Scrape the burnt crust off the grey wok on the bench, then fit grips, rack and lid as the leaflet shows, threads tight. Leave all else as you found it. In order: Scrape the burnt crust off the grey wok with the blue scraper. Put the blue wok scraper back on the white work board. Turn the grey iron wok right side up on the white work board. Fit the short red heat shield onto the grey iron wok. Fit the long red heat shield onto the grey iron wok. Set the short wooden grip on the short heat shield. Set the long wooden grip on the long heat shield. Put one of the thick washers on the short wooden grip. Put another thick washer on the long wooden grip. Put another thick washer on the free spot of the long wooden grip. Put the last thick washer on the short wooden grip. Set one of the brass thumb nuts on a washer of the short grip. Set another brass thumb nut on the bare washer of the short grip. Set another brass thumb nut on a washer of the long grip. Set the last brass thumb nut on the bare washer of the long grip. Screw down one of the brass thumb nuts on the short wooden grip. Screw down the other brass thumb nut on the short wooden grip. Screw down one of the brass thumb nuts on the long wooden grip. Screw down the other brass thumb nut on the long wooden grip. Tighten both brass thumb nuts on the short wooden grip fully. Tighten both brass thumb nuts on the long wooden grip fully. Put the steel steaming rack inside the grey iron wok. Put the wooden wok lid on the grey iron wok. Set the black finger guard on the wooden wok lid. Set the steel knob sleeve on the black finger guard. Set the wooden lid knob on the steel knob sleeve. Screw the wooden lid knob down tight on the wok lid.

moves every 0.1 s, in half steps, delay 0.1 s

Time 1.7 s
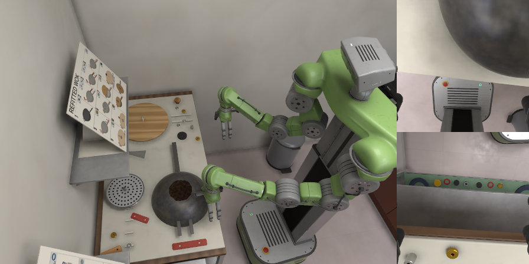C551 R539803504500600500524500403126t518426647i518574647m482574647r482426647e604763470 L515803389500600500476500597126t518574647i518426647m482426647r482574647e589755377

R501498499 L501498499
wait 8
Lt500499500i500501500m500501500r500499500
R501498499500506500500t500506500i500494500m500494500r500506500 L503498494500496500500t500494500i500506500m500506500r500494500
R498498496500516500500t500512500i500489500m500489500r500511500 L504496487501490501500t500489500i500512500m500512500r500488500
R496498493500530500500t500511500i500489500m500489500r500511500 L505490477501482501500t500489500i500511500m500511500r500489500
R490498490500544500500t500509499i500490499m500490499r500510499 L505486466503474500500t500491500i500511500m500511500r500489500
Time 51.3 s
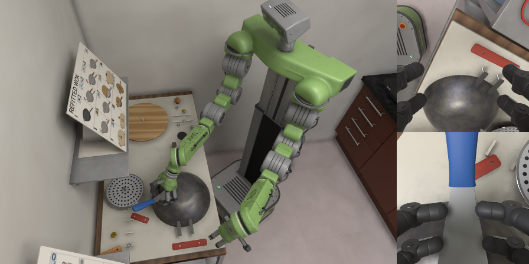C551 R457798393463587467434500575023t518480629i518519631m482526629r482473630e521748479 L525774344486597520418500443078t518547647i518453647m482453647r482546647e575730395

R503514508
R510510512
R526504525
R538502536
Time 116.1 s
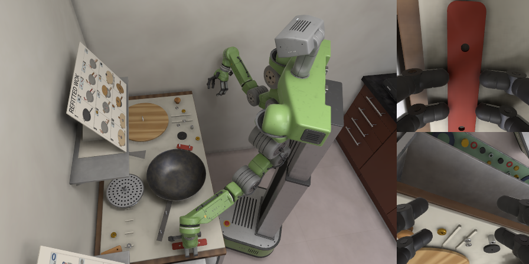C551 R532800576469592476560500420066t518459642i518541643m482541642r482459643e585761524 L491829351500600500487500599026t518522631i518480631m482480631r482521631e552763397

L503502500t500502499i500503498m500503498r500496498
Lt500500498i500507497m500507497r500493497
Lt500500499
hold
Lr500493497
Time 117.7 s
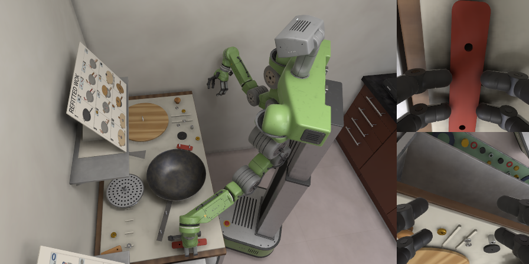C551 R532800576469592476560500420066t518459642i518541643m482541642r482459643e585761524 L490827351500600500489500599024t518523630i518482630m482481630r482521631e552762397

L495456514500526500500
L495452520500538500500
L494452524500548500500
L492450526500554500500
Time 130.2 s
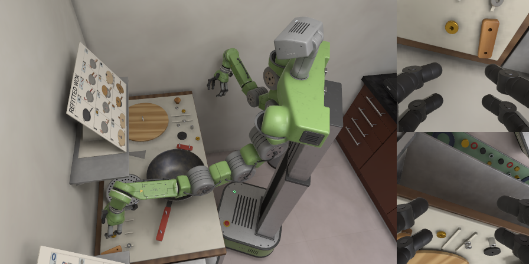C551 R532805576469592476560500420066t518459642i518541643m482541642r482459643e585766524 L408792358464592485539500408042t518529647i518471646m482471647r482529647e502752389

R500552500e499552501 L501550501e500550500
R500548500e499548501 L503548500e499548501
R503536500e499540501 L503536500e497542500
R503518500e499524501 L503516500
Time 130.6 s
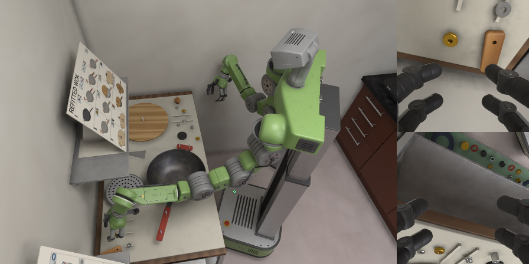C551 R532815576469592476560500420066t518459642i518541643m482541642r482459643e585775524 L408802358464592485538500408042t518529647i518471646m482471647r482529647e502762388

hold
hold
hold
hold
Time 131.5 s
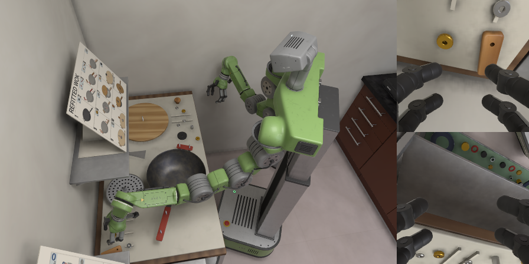C551 R532815576469592476560500420066t518459642i518541643m482541642r482459643e585776524 L407804355464592485538500408042t518529647i518471646m482471647r482529647e501762387

L487534444499498501500
L490528455
L493520469
L498512484
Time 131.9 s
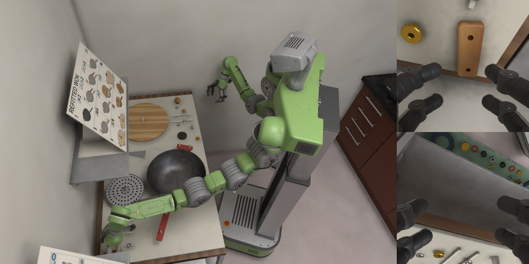C551 R532815576469592476560500420066t518459642i518541643m482541642r482459643e585776524 L404811344464592485539500408042t518529647i518471646m482471647r482529647e498759381

L500504494
hold
hold
hold
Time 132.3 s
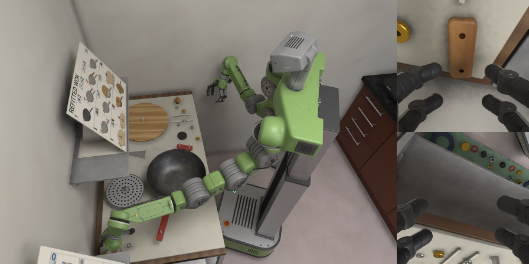C551 R532815576469592476560500420066t518459642i518541643m482541642r482459643e585776524 L403813342464592484539500408042t518529647i518471646m482471647r482529647e497758380

hold
hold
L503498503
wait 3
L500504500
L497512497
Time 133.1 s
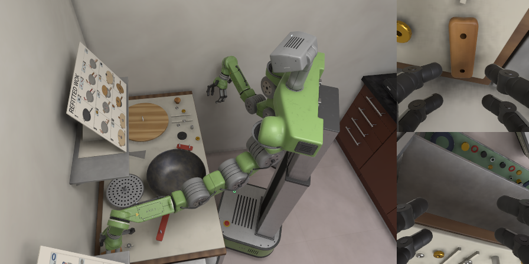C551 R532815576469592476560500420066t518459642i518541643m482541642r482459643e585776524 L403813342464592484539500408042t518529647i518471646m482471647r482529647e498758380

L494522497
L491528497
L494528497
L499520499
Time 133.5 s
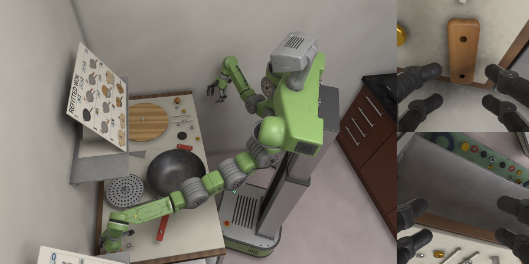C551 R532815576469592476560500420066t518459642i518541643m482541642r482459643e585776524 L401818342464592484539500408042t518529647i518471646m482471647r482529647e496757380

L503516500
L503514500
L501510501
L501506501
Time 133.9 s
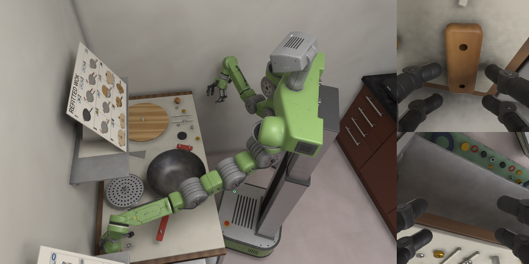C551 R532815576469592476560500420066t518459642i518541643m482541642r482459643e585776524 L401822341464592484539500408042t518529647i518471646m482471647r482529647e495756379

hold
hold
hold
Lt500494500i500505500m500505500r500494500
Lt500489500i500511500m500511500r500489500
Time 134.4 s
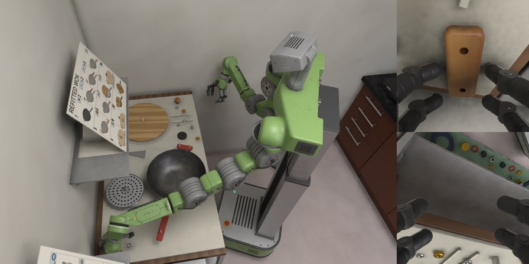C551 R532815576469592476560500420066t518459642i518541643m482541642r482459643e585776524 L401823341464592484539500408042t518529647i518471646m482471647r482529647e495756379

Lt500496499i500506499m500506499r500494499
Lt500499500i500501500m500501500r500499500
Lm500504500r500497500
Lt500493498i500508498m500508498r500492498
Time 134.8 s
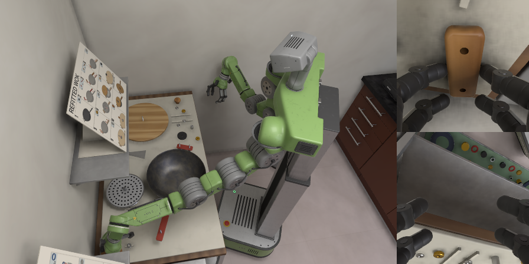C551 R532815576469592476560500420066t518459642i518541643m482541642r482459643e585776524 L401823341464592484539500408031t518523647i518477646m482478646r482522646e495756379

Lt500487496i500517495m500516494r500483494
Lt500483494i500524491m500520491r500479491
Lt500485494r500485493
Lt500483494i500524491m500509497r500491497
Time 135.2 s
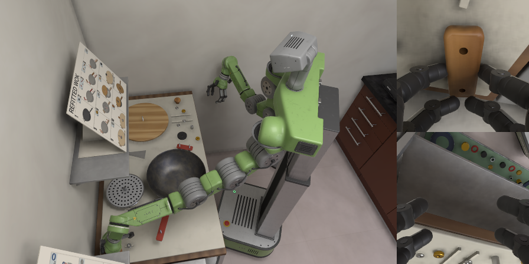C551 R532815576469592476560500420066t518459642i518541643m482541642r482459643e585776524 L401823341464592484539500408027t518521646i518478646m482493641r482507641e495756379

hold
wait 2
L504496501t500486495i500521493m500505498r500495498
L504492501t500487495i500520493m500504498r500496498
L509484505t500487496i500519494m500503499r500497499
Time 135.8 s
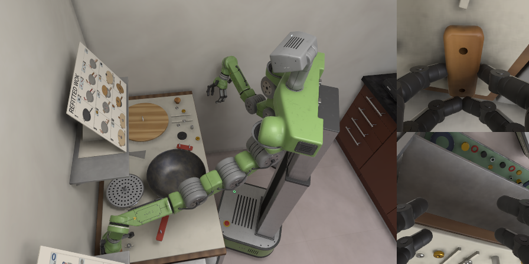C551 R532815576469592476560500420066t518459642i518541643m482541642r482459643e585776524 L401823341464592484539500408027t518521646i518478646m482494642r482506642e495756379

L513472512t500488496
L529464530500502500500i500518494m500503499r500498499
L545456548501506499500t500488496m500502499
L563452567501508499500t500489496i500516494m500501499r500499499
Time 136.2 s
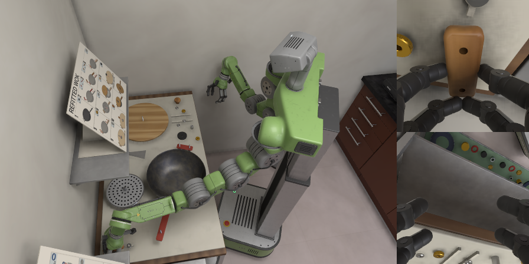C551 R532815576469592476560500420066t518459642i518541643m482541642r482459643e585776524 L404818346464592485538500408027t518521646i518478646m482493642r482506642e498761381

L573450583501510499500i500516495m500501500
L579452591501510499500m500501500r500499500
L581450592500510497500
L579450594500512497500m500502499r500498499
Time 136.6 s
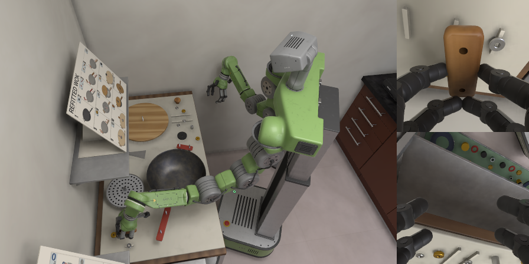C551 R532815576469592476560500420066t518459642i518541643m482541642r482459643e585776524 L421806365463592487531500405027t518521646i518478647m482493642r482507643e514773392

L579452594500512497500
L578458595503512497500
L575462598503512497500t500490497m500501500r500499500
L571472602503512497500e549510538
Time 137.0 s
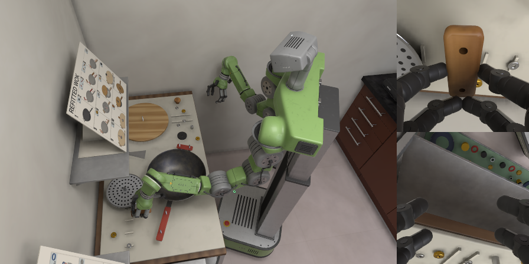C551 R532815576469592476560500420066t518459642i518541643m482541642r482459643e585776524 L436798384462592491523499403027t518521646i518478647m482493642r482507642e527776401

L567482607501514499500e548512537
L560494611501514499500e546512535
L559500616501516499500i500515496m500500499r500500499
L556504618501516499500t500490497i500514496r500501500
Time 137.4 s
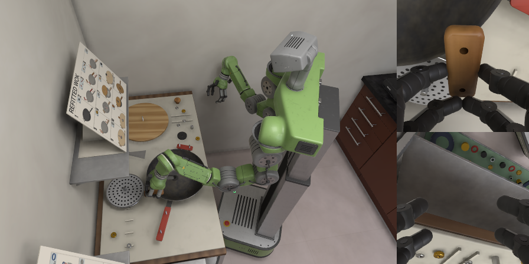C551 R532815576469592476560500420066t518459642i518541643m482541642r482459643e585776524 L447795404461592493515499401027t518521647i518478647m482493643r482507643e535779406

L556504618501516499500m500499500
L557504617501514499500i500514495
L557504617501514499500
L559504618501516499500
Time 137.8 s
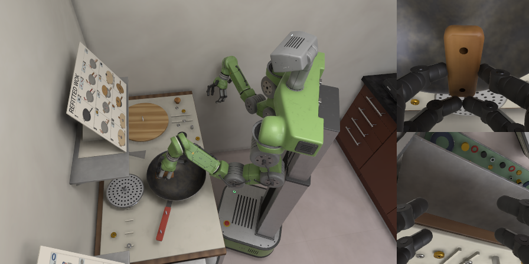C551 R532815576469592476560500420066t518459642i518541643m482541642r482459643e585776524 L458796428461592497505499400027t518521647i518478647m482492642r482508643e544780412

L557504617501516499500
L557504617501516499500e515500522
L556502618503516500500e508500524
L556502618503516500500e504498528
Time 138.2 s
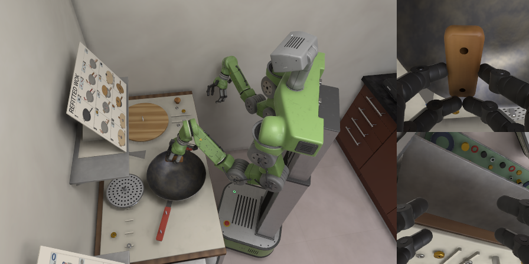C551 R532815576469592476560500420066t518459642i518541643m482541642r482459643e585777524 L471796455461592502493499400027t518521647i518478647m482492642r482508643e549780417

L557502617501516499500e501496534
L556504613501514499500
L553506604501514499500
L541506582503512500500
